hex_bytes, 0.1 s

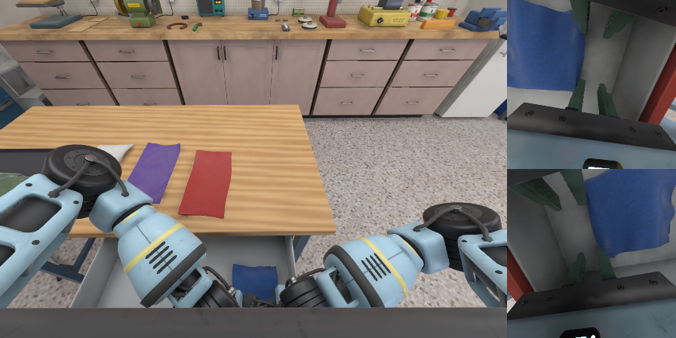R 60 596 28, -13 99 -7, 0 7 100, 24. L -33 592 16, 15 99 -8, -1 -8 -100, 24. Base. Head 0 49. Camera 1356, 0 75 66, 100 0 0

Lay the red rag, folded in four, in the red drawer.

8117D97AE83C8017F7C8380E82B7AE7C87FC805C88800800800800800
